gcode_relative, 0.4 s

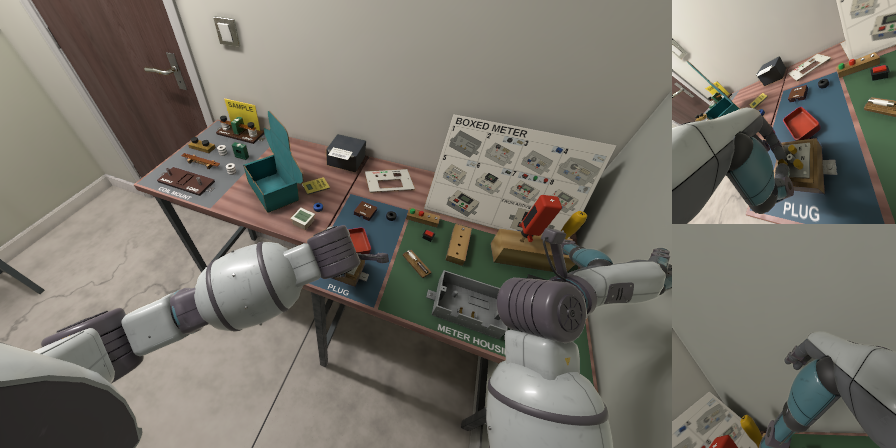R 538 -396 275, 86 -30 -41, -21 -95 24, 119, tips 21 -14 152, 30 130 154, 6 130 155. L 553 112 42, 2 -1 -100, -95 -31 -1, 0, tips 24 -44 133, 28 -71 135, 9 -55 79. Camera 103 18 726, 64 15 -75, 22 -97 0

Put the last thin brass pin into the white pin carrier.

T2 G91 G1 X-0.1 Y0.0 Z-1.3 A0.0 B0.0 C0.0 S0.1
T2 M100 (thumb) 0.0 1.4 0.6
T2 M100 (index) -0.4 -1.3 0.8
